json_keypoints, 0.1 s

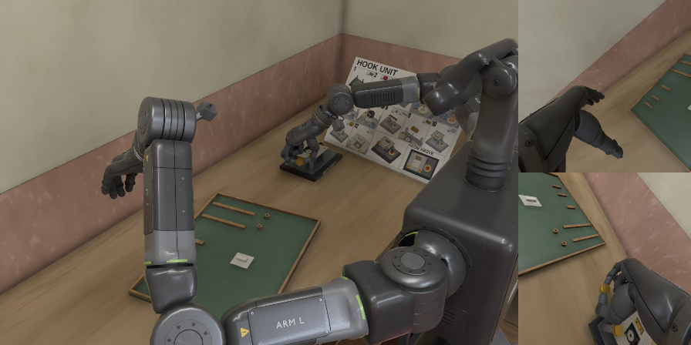R 538 -240 92, 0 0 -100, 76 65 0, 8, tips 18 31 106, 18 63 108, 7 45 63, -10 43 56, -22 42 51. L 480 333 325, 0 0 -100, -100 0 0, 96, tips 15 12 123, 21 -106 124, 4 -106 125, -13 -107 122, -28 -104 102. Base. Camera -126 750 845, 53 -65 -55, -78 -63 -1
{"right": {"points": [538.2, -240.6, 211.7, 527.4, -249.4, 91.7, 548.7, -231.2, 91.7], "thumb": [17.6, 30.7, 106.1], "index": [18.0, 62.8, 107.6], "middle": [6.7, 44.6, 62.8], "ring": [-9.9, 42.8, 55.9], "little": [-21.7, 41.6, 51.1]}, "left": {"points": [480.3, 333.3, 445.3, 422.2, 333.1, 325.3, 538.2, 333.0, 325.2], "thumb": [15.1, 12.0, 123.1], "index": [21.1, -105.7, 124.2], "middle": [4.0, -106.2, 125.3], "ring": [-12.5, -106.9, 121.5], "little": [-28.1, -104.4, 102.2]}, "base": [0.0, 0.0, 0.000]}

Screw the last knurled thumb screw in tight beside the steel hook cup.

{"right": {"points": [541.8, -282.0, 215.5, 535.2, -289.5, 95.5, 547.8, -274.0, 95.5], "thumb": [17.7, 36.0, 103.8], "index": [19.1, 56.5, 104.5], "middle": [6.7, 44.6, 62.7], "ring": [-10.0, 43.1, 55.7], "little": [-21.3, 41.6, 51.1]}, "left": {"points": [480.3, 333.2, 445.3, 422.2, 333.1, 325.4, 538.2, 333.0, 325.3]}}
